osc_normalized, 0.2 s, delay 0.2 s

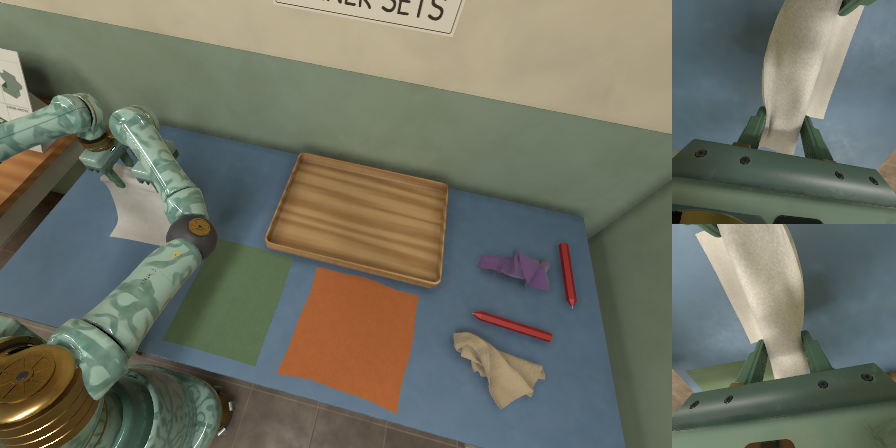R 573 -69 144, 0 -1 -100, 100 -3 0, 46. L 575 60 148, 1 -2 -100, -100 2 -1, 46. Base. Camera 118 -584 874, 53 7 -85, 22 -97 5

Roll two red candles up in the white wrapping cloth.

[0.007, 0.002, 0.148, 0.000, 0.000, 0.000, 0.25, 0.005, 0.001, 0.149, 0.000, 0.000, 0.000, 0.26, 0.000, 0.000, 0.000]
